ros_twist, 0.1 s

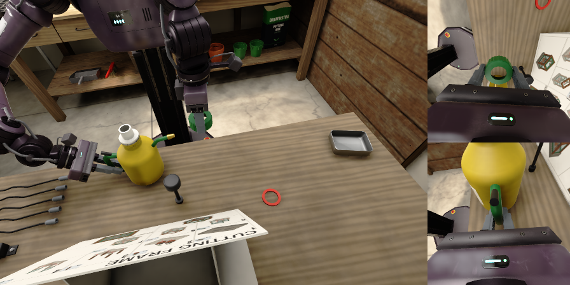R 457 -128 824, 3 79 -61, 100 -3 0, 16. L 475 142 982, -1 -1 -100, 99 -12 0, 58. Base. Camera 891 125 1375, -64 7 -76, 18 98 -6

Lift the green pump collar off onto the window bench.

right_twist: {linear: {x: 0.000, y: 0.000, z: 0.000}, angular: {x: 0.00, y: 0.00, z: 0.00}}
right_gripper: {position: 0.000}
left_twist: {linear: {x: 0.009, y: 0.110, z: -0.104}, angular: {x: 0.07, y: 0.03, z: -0.84}}
left_gripper: {position: 0.049}
cmd_vel: {linear: {x: 0.000, y: 0.000}, angular: {z: 0.00}}
